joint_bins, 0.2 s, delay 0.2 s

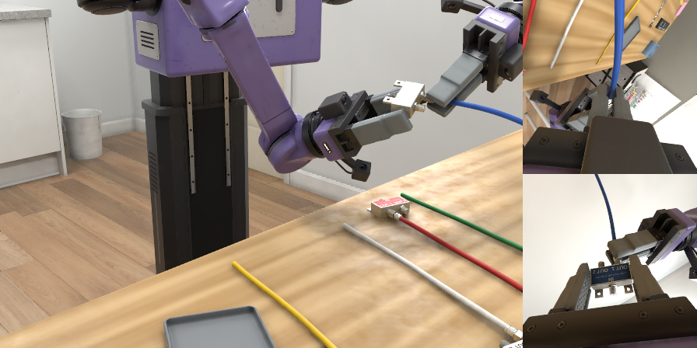R joints 105 4 31 107 -69 129 -53, 558 -19 186, 87 28 40, -44 82 36, 54. L joints 118 21 40 77 30 -57 31, 589 7 200, -1 -82 -57, 37 -53 76, 11. Torso joints 684. Camera 1106 -570 362, -81 49 -33, 52 85 -1

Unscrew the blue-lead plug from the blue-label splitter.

149 119 102 130 118 103 104 120 126 109 121 104 129 95 163 0 128
